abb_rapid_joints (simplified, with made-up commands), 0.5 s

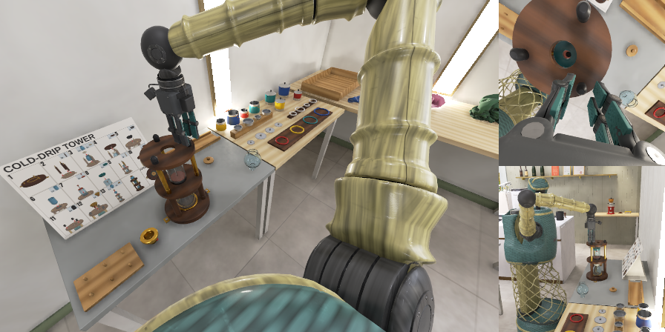R joints 148 44 43 117 -56 -75 30, 619 -225 336, 0 -1 -100, 37 -93 1, 34. Torso joints 576. Camera 114 -54 670, 56 -47 -68, -64 -77 0
MoveAbsJ [147.6,44.4,42.6,117.2,-56.3,-74.5,29.7], v10, fine, tool0;
g_MoveTo 33.8;
Set_torso [576.4];

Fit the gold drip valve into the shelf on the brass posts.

MoveAbsJ [147.3,37.9,47.5,116.5,-51.4,-73.8,34.0], v200, fine, tool0;
g_MoveTo 58.2;
